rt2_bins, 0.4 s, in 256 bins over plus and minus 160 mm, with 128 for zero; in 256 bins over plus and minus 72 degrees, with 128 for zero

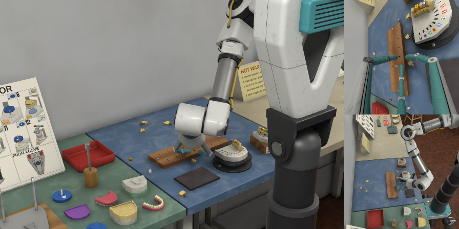R 467 -62 45, 54 -48 -69, -46 51 -73, 27, tips 0 -20 199, 17 10 199, -18 10 199. Base. Camera -753 878 869, 74 -52 -42, -58 -82 -1

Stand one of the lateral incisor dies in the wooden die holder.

0 129 128 125 126 129 130 215 128 128 128 128 128 128 128 128 128 128 128 128
